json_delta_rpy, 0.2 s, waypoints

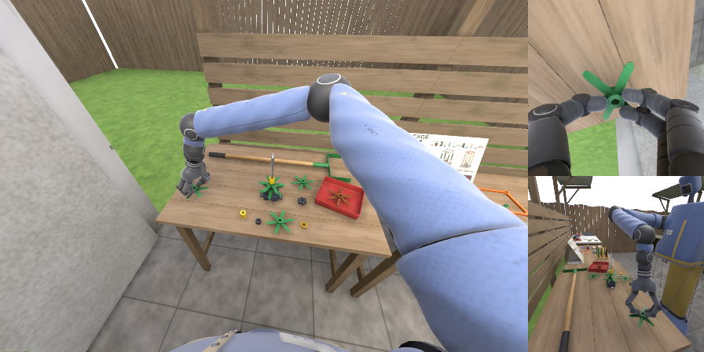R 710 350 65, 10 29 -95, -83 55 8, 19, tips 0 -24 158, 15 18 160, -15 16 161. Base. Head 1 43. Camera 140 2 690, 73 2 -69, 2 -100 0

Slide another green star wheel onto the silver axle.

{"arm": {"position": {"x": 2.0, "y": -37.7, "z": 38.3}, "rotation": {"roll": 0.1, "pitch": 0.1, "yaw": 1.5}, "grip": 0.03, "thumb": {"thumb_x": 0.0, "thumb_y": 12.5, "thumb_z": -6.5}, "index": {"index_x": 0.0, "index_y": -12.0, "index_z": -6.0}, "middle": {"middle_x": 0.0, "middle_y": -11.5, "middle_z": -7.5}}, "base": {"forward": 0.0, "left": 0.1, "turn_left": 0.0}, "head": {"pan": -0.1, "tilt": 0.0}}
